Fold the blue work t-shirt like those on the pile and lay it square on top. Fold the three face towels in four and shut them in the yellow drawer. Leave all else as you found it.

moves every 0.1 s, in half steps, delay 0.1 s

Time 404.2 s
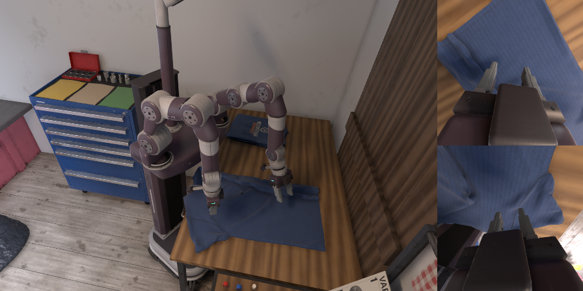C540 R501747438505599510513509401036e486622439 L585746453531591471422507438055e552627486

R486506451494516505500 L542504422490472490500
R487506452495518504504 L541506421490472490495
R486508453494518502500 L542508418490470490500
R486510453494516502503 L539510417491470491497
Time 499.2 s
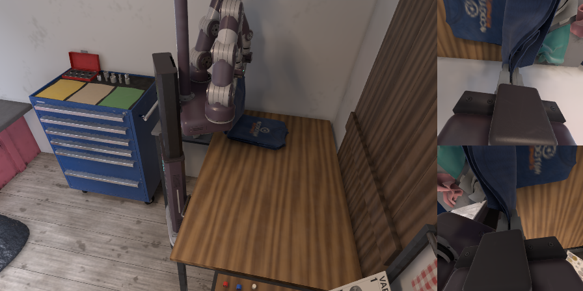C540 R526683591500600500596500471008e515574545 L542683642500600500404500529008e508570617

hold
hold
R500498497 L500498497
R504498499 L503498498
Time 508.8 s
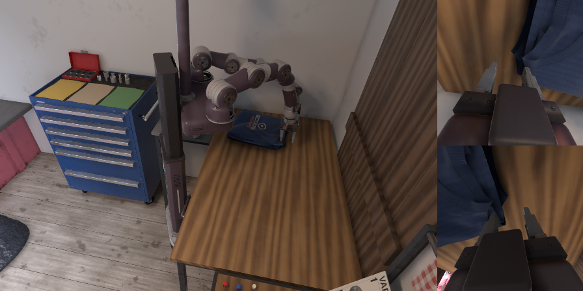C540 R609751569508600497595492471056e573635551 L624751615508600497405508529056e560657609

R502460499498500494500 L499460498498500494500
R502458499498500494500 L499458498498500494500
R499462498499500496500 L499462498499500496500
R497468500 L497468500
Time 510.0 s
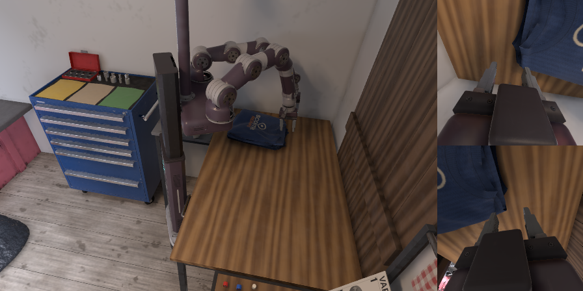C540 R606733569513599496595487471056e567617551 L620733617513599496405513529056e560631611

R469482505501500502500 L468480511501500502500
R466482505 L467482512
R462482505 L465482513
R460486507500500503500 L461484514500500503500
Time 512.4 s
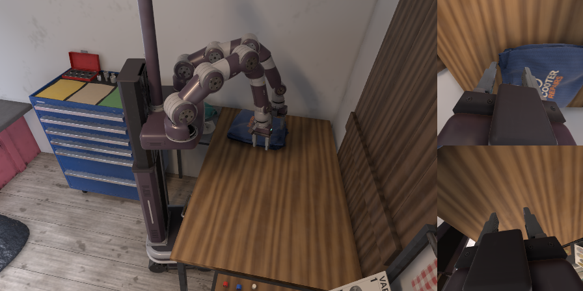C540 R559725517510599494585489448056e528606510 L587725562510599494415511552056e539614570

B473482472
B485490484
B493497495
B493501499
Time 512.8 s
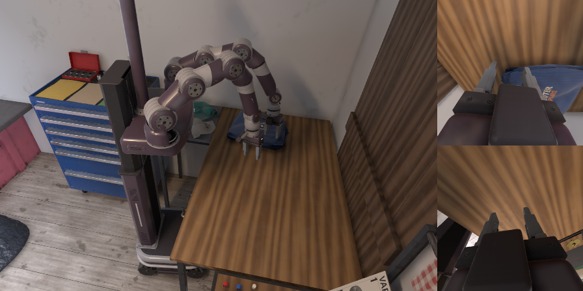C540 R548725502509599494581489442056e515607495 L579725545510599494419511558056e531615554

B486502498
L492494499500500500500 B476503496
B467504494
B459505493
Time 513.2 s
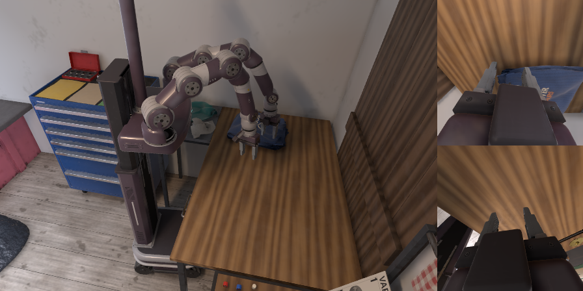C540 R542726503508599493580489442056e508606495 L573726546508599493419511558056e524614554

B451506492
B446506491
R501500502 B442507490
B437508489
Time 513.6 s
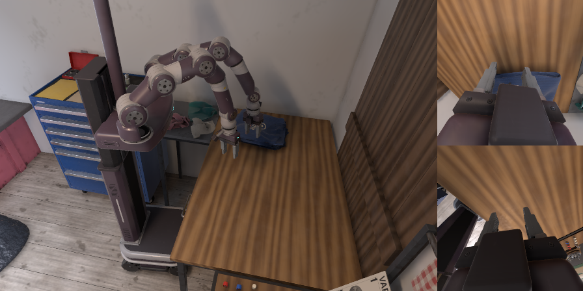C540 R518726504509599493579489439056e487606497 L551725546509599493421511560056e504614555

B435509489
B433509489
B432508488
B433508488
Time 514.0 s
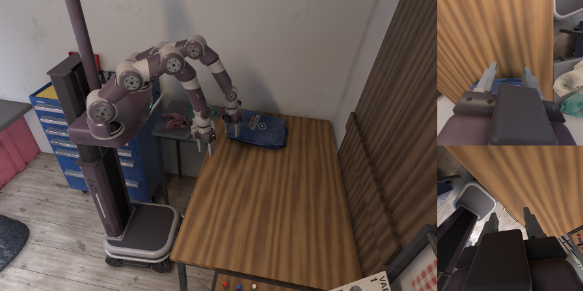C540 R489726507509599493577489437056e458606501 L522725548508599493423511563056e477614559

B436508489
B439508489
B445507490
B450506491
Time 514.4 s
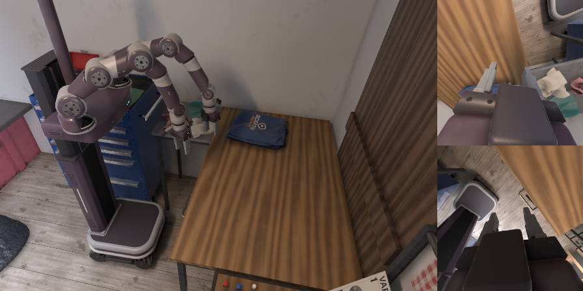C540 R461725510508599492574489434056e429606505 L496725550508599493426511566056e451614562

B456505493
B464504494
B472504495
B481503497
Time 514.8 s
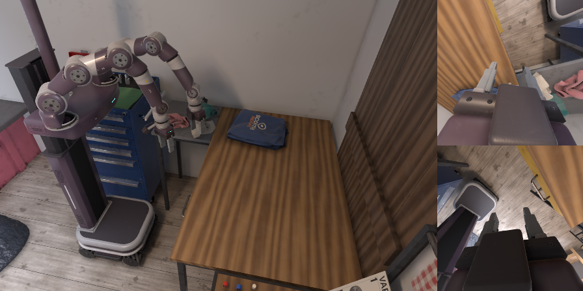C540 R443725513508599492573489433056e409607509 L478725552508599493427511567056e432615565

B490501498
hold
hold
hold
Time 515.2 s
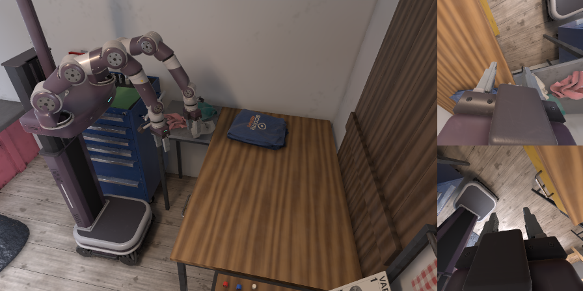C540 R439726514508599492573489432056e404607510 L475725552508599492427511568056e427615566

hold
hold
hold
hold
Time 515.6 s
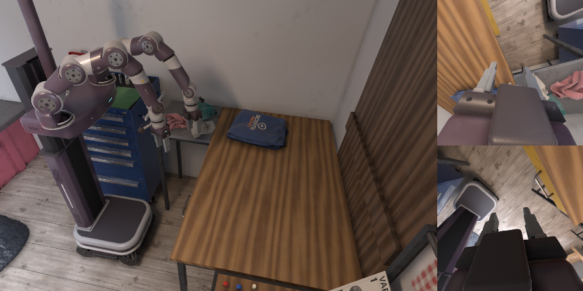C540 R439725513508599492573489432056e404606510 L475725552508599492427511568056e427614566

hold
R499504496502498499500
R500508493504496495500
R502518486506494491500
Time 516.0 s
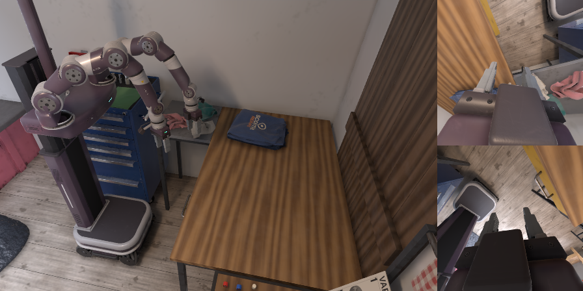C540 R439726513509599493573489433056e404607510 L475725552508599493427511568056e427614566

R506528478508490487497
R510538470511486482500
R511544467514484478500
R510546466511484477500
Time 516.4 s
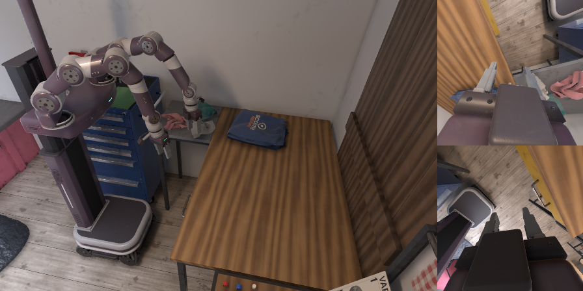C540 R442734508520598501578485439053e406611504 L475725552508599492427511568056e427614566

R508546467507484475500
R508544467504486472496
R510548463500486470500
R513552461496486468500e456582470 Le503504500
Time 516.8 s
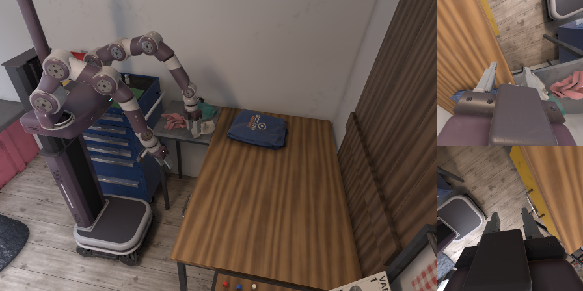C540 R444745501537592510581473447049e397626495 L475725552508599493427511568056e427614566

R515550462492488466500e475576476 Le502502499
R512550462488490467497e491572481 Le502502499
R512548462484494467500e499570486 Le500502497
R510546463482494469500e497574490 Le500502497
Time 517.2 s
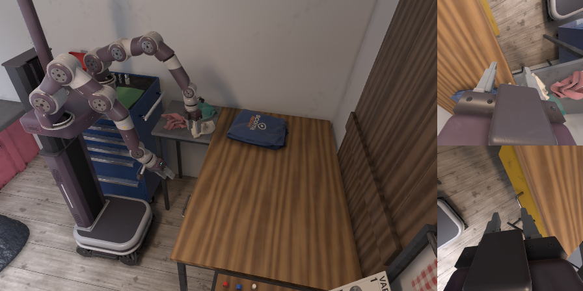C540 R447757493557582509576452457046e391643489 L475725552508599493427511568056e427614566

R510546466479496471500
R508546467477496472497
R508544467476498473500
R509542469472500476500
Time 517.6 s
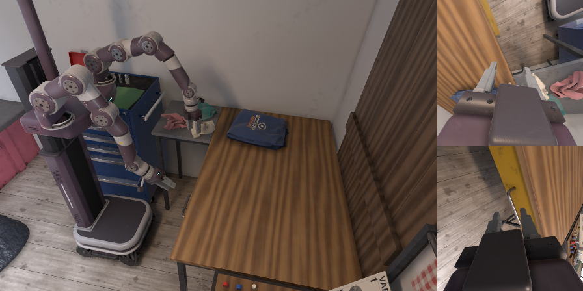C540 R450768485573569500565431469043e390659487 L475725552508599493427511568056e427614566

R508540470471500477500
R506536474473500480497
R504530478477502485500
R501520484482502489500
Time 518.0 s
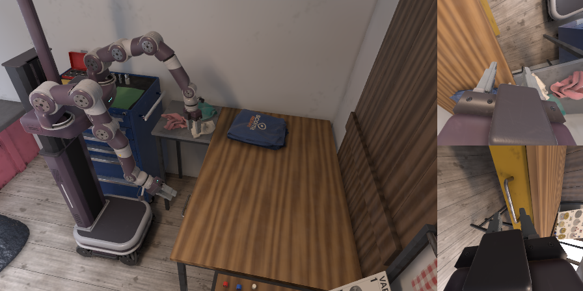C540 R452777479583555489553417484040e387677487 L475725552508599493427511568056e427614566

R501510492487502492500
R499504496
R499502498
R499500498499500498500
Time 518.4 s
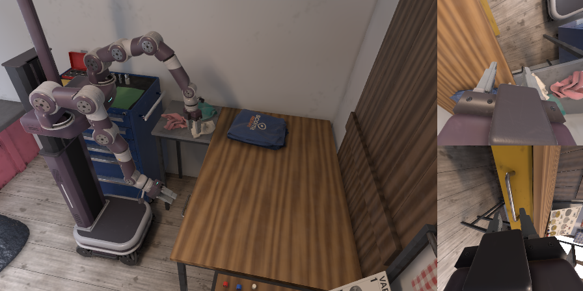C540 R453779477585550484549414490040e385684488 L475725552508599493427511568056e427614566

hold
hold
R503500500
R507502500500500500497
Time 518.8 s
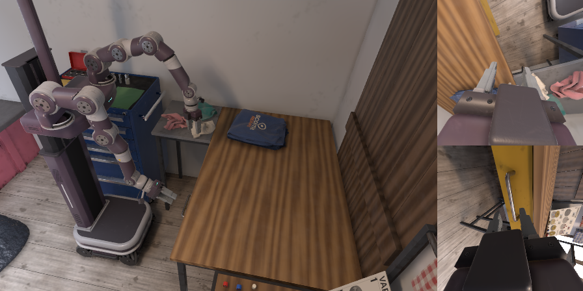C540 R453780477585550484549413491040e385684488 L475725552508599493427511568056e427614566

R515506497
R522510496500500500496e518514497 Le501502502
R531514495
R537518493501500502497
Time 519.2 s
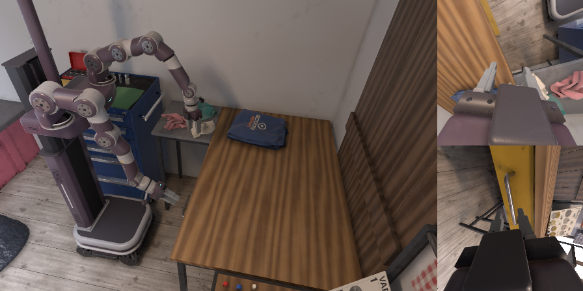C540 R458782477585550484549413491032e386687488 L475725552508599493427511568056e427614566

R539522492
R540520493e512534496 Le500502497
R532516494e518528497 Le502502499
R524512495e512522496 Le503504500
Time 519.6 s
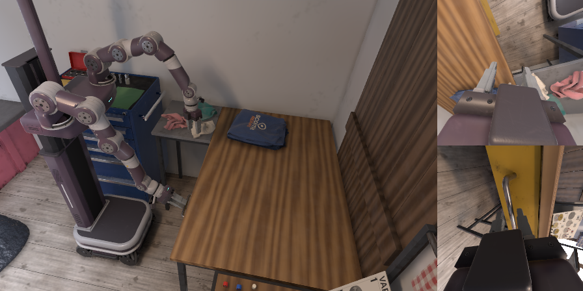C540 R467787475585550484549413490029e388694487 L475725552508599493427511568056e427614566

R515508497e502516499
R507504500e500512500 Le502504499
hold
hold
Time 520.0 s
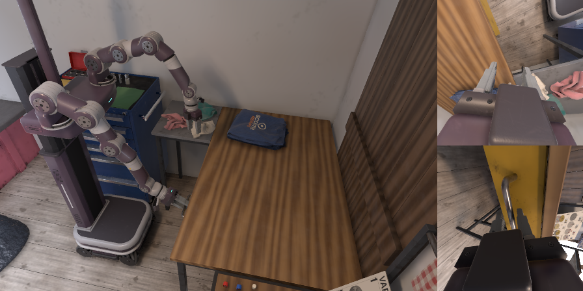C540 R470789474585550484549414490029e390698486 L475725552508599493427511568056e427614566

R499498498
hold
hold
R498498501500500500470
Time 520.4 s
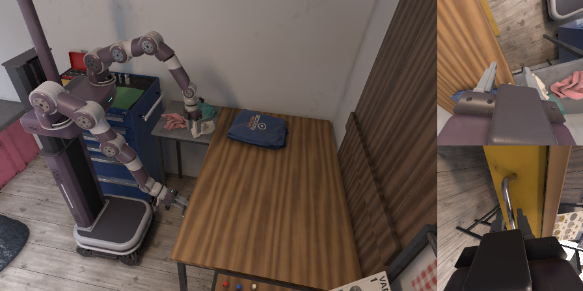C540 R470789474585550484549414490029e390698486 L475725552508599493427511568056e427614566

hold
hold
R493502500
hold
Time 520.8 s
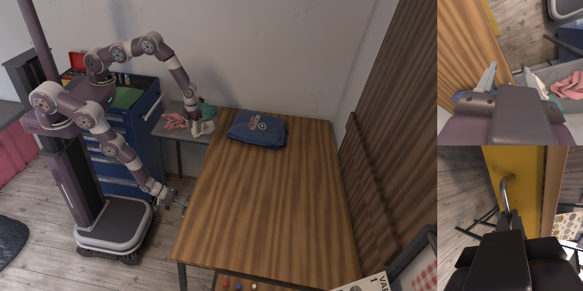C540 R471788474585550484549413491012e390698486 L475725552508599493427511568056e427614566

hold
hold
hold
R490502503
R487502502
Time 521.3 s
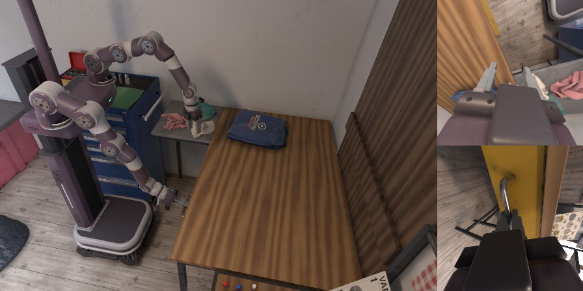C540 R471788474585550484549413491012e390698486 L475725552508599493427511568056e427614566

R482502503
R478502504
R476502505
R476502505
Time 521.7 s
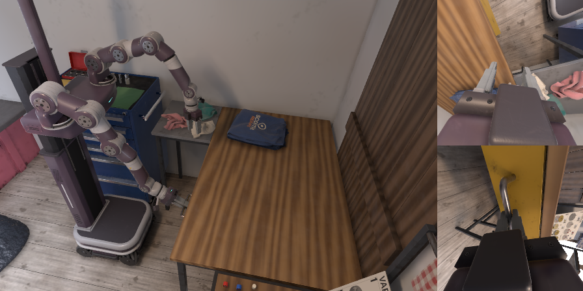C540 R470788474585550484549413491012e390697486 L475725552508599493427511568056e427614566

R476502505
R480502503
R484502502
hold
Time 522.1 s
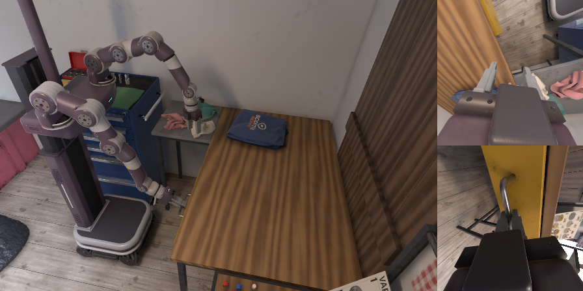C540 R467788475585550484549413491012e390696487 L475725552508599493427511568056e427614566

hold
hold
R491502501
R488502501
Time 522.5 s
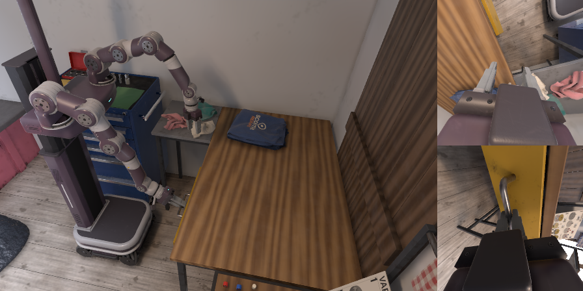C540 R466788475585550484549413491012e390696487 L475725552508599493427511568056e427614566

R481502504
R472502506
R463502507
R456502507
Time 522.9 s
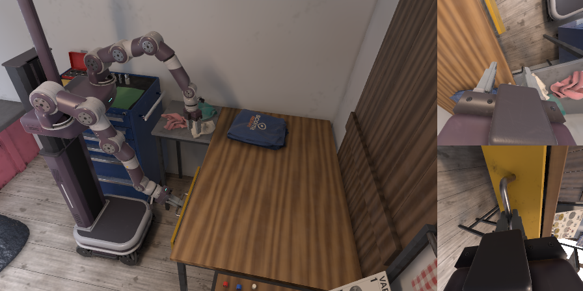C540 R462788476585550484549413491012e389695487 L475725552508599493427511568056e427614566

R451500508
R450500509
R451500508
R451500508
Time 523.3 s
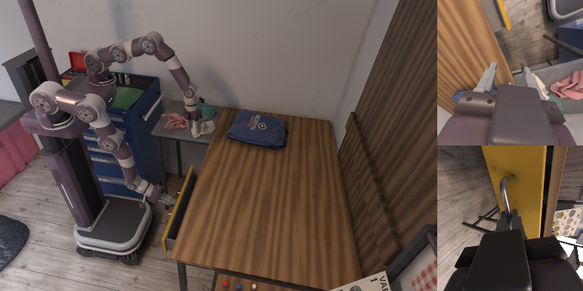C540 R452788478585550484549414491012e388692488 L475725552508599493427511568056e427614566

R450500509
R451498508
R451498508
R451498508
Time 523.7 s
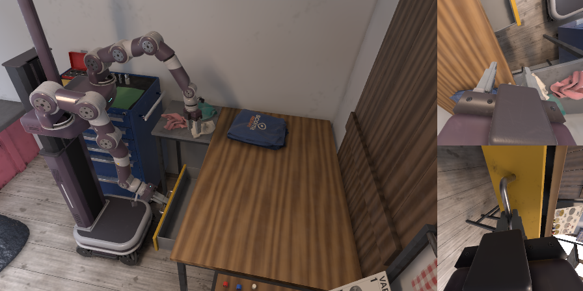C540 R442788480585550484550414491012e386691490 L475725552508599493427511568056e427614566

R451498508
R449498508
R449496508
R450496506
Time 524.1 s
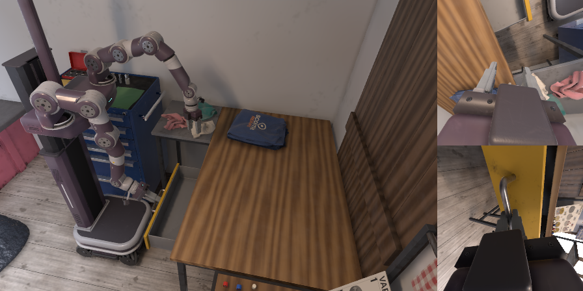C540 R432788482585550484550414491012e383691492 L475725552508599493427511568056e427614566

R456496507500502500500
R462496505
R471496504
R481496501
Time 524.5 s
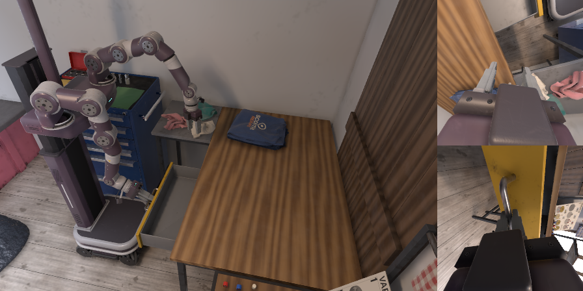C540 R423788484585551483550414490012e381691494 L475725552508599493427511568056e427614566

R487496499
hold
hold
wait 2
Re512502503
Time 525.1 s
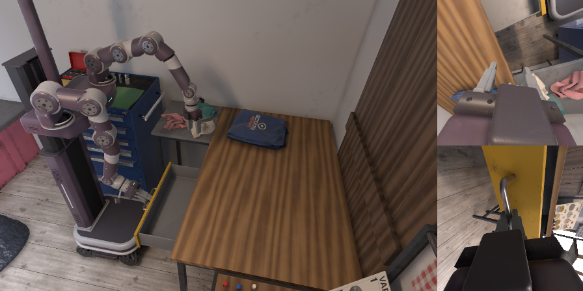C540 R422788484585551483550414491012e380691495 L475725552508599493427511568056e427614566

Re521502505
R494496499e520504503 Le502504499
R492496499
R490496500
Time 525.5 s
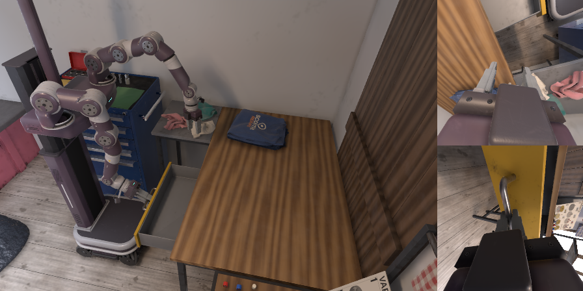C540 R422788484585551483550414491012e382692495 L475725552508599493427511568056e427614566

R487496499
R486496501
R483496500
R483496500
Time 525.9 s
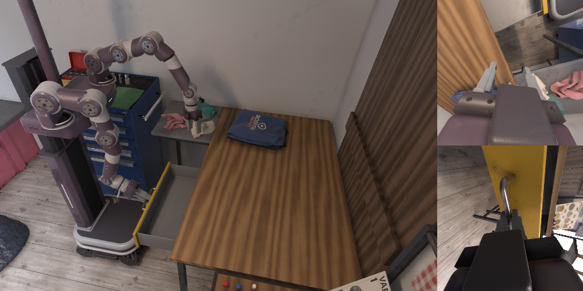C540 R420788484585551483550414490012e382692496 L475725552508599493427511568056e427614566

R483496500
R483496500
R483496500
R484496499
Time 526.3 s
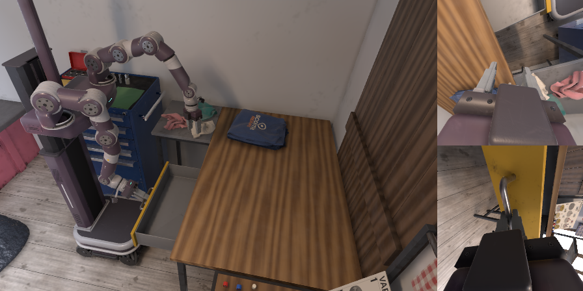C540 R417788485585551483550414490012e381692497 L475725552508599493427511568056e427614566

R484496499
R483496500
R483496500
R483498500e503506508 Le502504499
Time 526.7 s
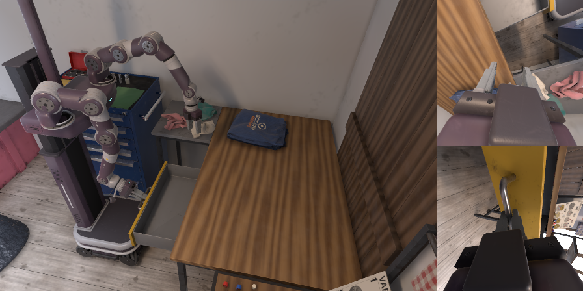C540 R415788485585551483550414490012e380692498 L475725552508599493427511568056e427614566

R483498500e504506509
R484498499e498504507
R487498499e496504505
Re501504504
